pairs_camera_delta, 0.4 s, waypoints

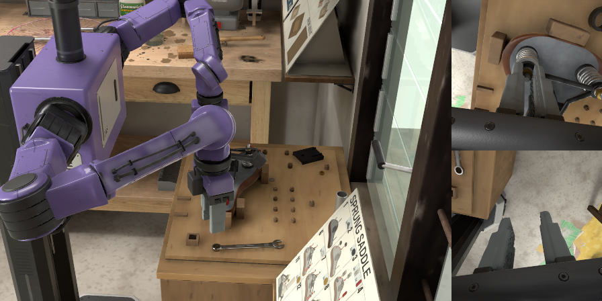R -24 135 1209, 0 85 53, 36 50 -79, 34. L -42 -21 1675, -1 85 53, 100 -2 4, 12. Base. Camera 1793, 1 -85 -53

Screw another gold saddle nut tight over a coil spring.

L: position x=+0 y=+0 z=+0 rotation rx=-0.1 ry=+10.0 rz=+6.3 grip=-12 | base forward=+0 left=+0 turn_left=+0.0
